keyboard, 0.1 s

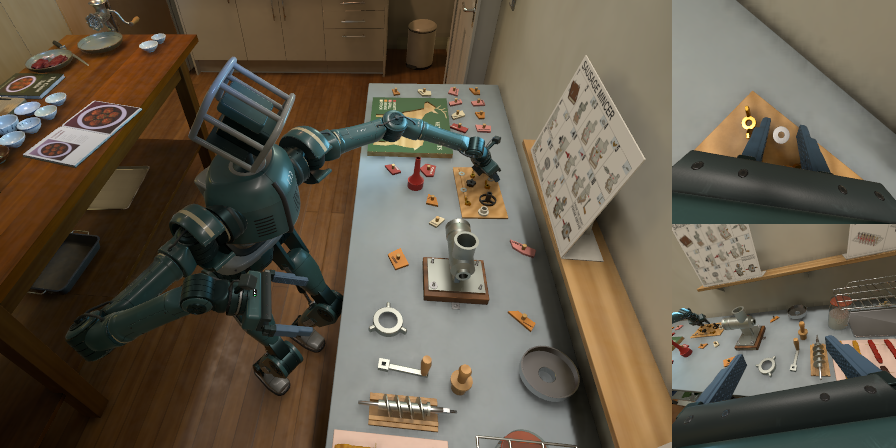R -104 747 479, 91 40 11, 12 0 -99, 110. L 547 1089 1256, 53 82 22, 40 0 -92, 37. Base. Camera 1118, -4 73 69, 100 5 0

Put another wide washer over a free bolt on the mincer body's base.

L> f1
